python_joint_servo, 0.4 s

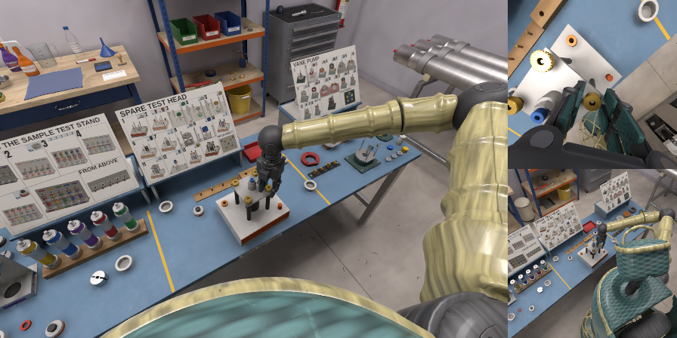R joints 94 54 66 119 -99 -71 114, 619 -224 205, 0 -1 -100, -74 -67 0, 34. Torso joints 847. Head -16 48. Camera 126 -23 893, 64 -19 -74, -28 -96 0
arm.servo_j([1.635, 0.938, 1.152, 2.079, -1.725, -1.237, 1.993])
arm.gripper.move(0.034)
torso.move(0.847)
head.move(-0.284, 0.837)

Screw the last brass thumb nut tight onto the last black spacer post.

arm.servo_j([1.693, 0.949, 1.160, 2.099, -1.671, -1.272, 1.984])
